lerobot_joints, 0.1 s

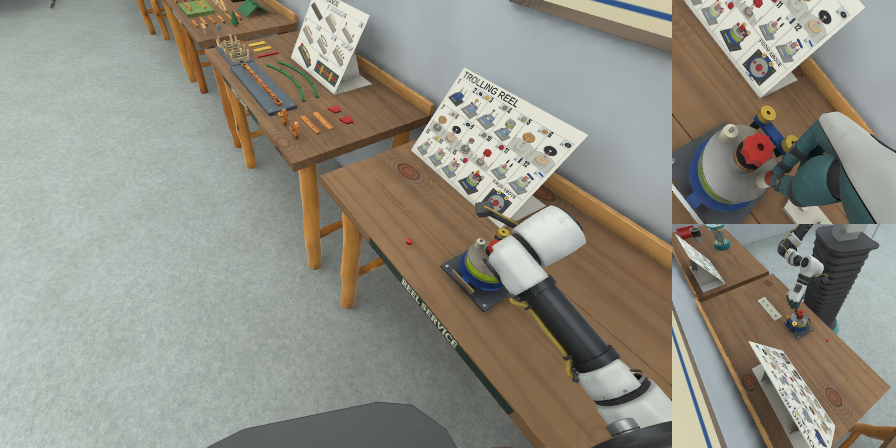R joints -7 43 116 8 -86 65, 389 -459 984, 1 -1 -100, 64 -77 2, 0, tips 15 40 125, 17 50 125, 6 43 68, -10 41 61, -21 40 55. Torso joints 455. Base. Camera 65 -17 1554, 65 -11 -76, -18 -98 0
{"j1.pos": -7.4, "j2.pos": 42.7, "j3.pos": 116.3, "j4.pos": 8.5, "j5.pos": -86.4, "j6.pos": 65.4, "grip.pos": 0, "thumb_x.pos": 14.5, "thumb_y.pos": 40.2, "thumb_z.pos": 124.6, "index_x.pos": 16.8, "index_y.pos": 50.4, "index_z.pos": 125.3, "middle_x.pos": 6.3, "middle_y.pos": 43.4, "middle_z.pos": 68.4, "ring_x.pos": -9.5, "ring_y.pos": 41.1, "ring_z.pos": 60.8, "little_x.pos": -21.5, "little_y.pos": 40.3, "little_z.pos": 55.1, "t1.pos": 454.7, "forward.pos": 0.0, "left.pos": 0.0, "turn_left.pos": 0.0}

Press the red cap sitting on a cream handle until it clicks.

{"j1.pos": -7.6, "j2.pos": 43.5, "j3.pos": 117.1, "j4.pos": 9.3, "j5.pos": -87.1, "j6.pos": 65.9, "grip.pos": 0, "thumb_x.pos": 15.8, "thumb_y.pos": 47.8, "thumb_z.pos": 122.4, "index_x.pos": 18.6, "index_y.pos": 42.2, "index_z.pos": 122.5, "middle_x.pos": 6.3, "middle_y.pos": 43.3, "middle_z.pos": 68.6, "ring_x.pos": -9.6, "ring_y.pos": 41.0, "ring_z.pos": 61.2, "little_x.pos": -21.0, "little_y.pos": 40.1, "little_z.pos": 55.3, "t1.pos": 454.6, "forward.pos": 0.1, "left.pos": -0.1, "turn_left.pos": 0.0}
